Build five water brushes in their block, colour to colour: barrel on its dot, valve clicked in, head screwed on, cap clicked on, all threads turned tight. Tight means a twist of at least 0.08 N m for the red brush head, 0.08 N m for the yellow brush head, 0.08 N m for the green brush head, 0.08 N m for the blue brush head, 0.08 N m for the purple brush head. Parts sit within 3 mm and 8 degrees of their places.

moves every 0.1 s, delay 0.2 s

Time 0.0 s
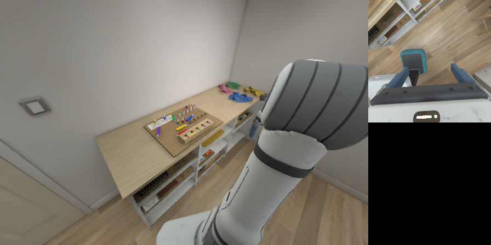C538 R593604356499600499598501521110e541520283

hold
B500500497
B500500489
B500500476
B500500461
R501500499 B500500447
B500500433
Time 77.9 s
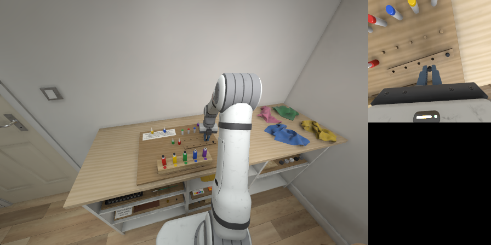C538 R535650392500600500600500502011e532532319

R473471460499492500500
R476474460499492500500
R479478460499492500500
R483487465500493500500
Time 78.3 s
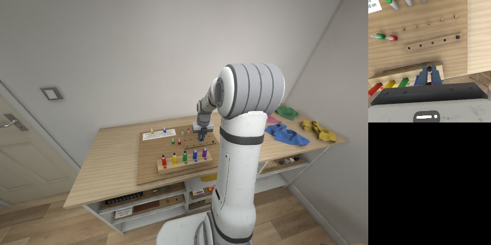C538 R525637378500600501599500511011e528523300

R487496471500495501500
R493504482499497501500
R497508492
R499507498
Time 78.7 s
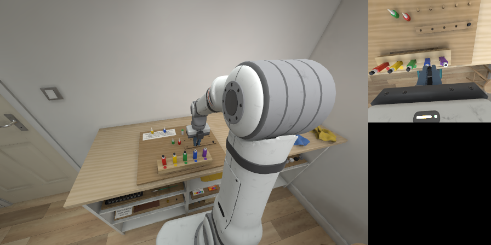C538 R516630361500600501597500523011e527519284

hold
hold
R500500500
hold
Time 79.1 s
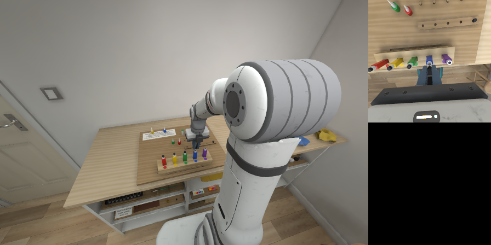C538 R515632359500600500597500524011e527519283

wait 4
R500503501
R499508501
R499511501
R500510501
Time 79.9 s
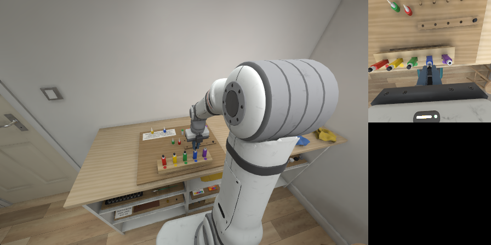C538 R515633359500600500597500524011e527519284

R500508500
R500507500
R500505500
R500505500
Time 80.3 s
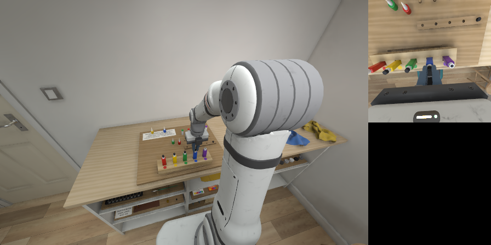C538 R515637359500600500597500524011e526520287

hold
hold
R500503500
R500501500
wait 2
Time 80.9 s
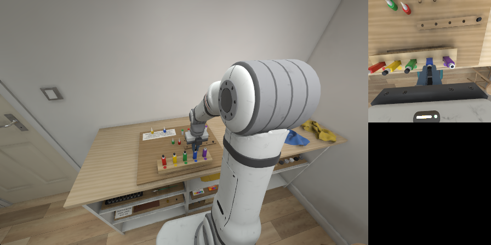C538 R515638359500600500597500524011e526520288

R500501500500500500512
hold
hold
hold
R500495500
